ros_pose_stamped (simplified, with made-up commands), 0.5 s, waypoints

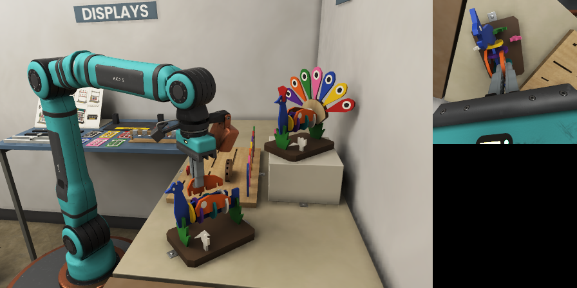R 437 -418 1014, 0 0 -100, -32 95 0, 5. Camera 332 -1068 1351, 22 91 -35, 97 -24 -4
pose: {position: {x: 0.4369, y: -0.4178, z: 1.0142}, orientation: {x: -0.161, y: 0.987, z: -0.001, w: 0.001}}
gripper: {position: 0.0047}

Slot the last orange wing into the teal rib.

pose: {position: {x: 0.4367, y: -0.4173, z: 0.9887}, orientation: {x: -0.162, y: 0.987, z: -0.001, w: 0.001}}
gripper: {position: 0.0004}
